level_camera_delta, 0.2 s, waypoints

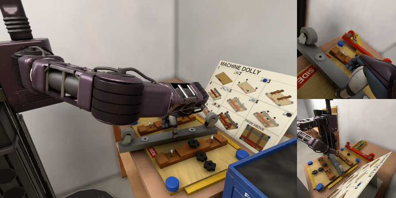R 53 373 539, -12 99 -3, -36 -2 93, 62, tips 12 2 104, 17 76 105, 4 76 105, -11 77 102, -23 78 91. Base. Camera 435, -3 41 91, 100 7 0

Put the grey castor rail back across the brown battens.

R500524501500499500500t500500500i500500500m500500500r500500500l500500500 B500500500
